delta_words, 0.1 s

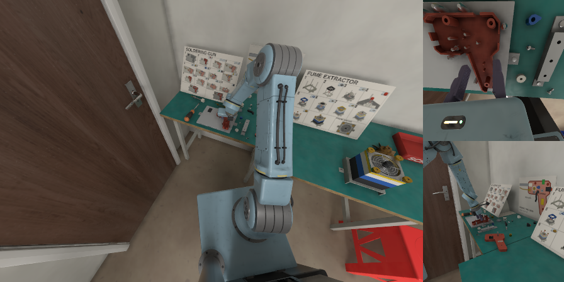R 119 644 624, 7 94 34, 98 0 -18, 43. Head -9 55. Camera 688, 0 82 57, 100 0 0

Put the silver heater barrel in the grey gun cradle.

R left 10 up 15 away 13 tipaway 1 cw 1 tipright 1
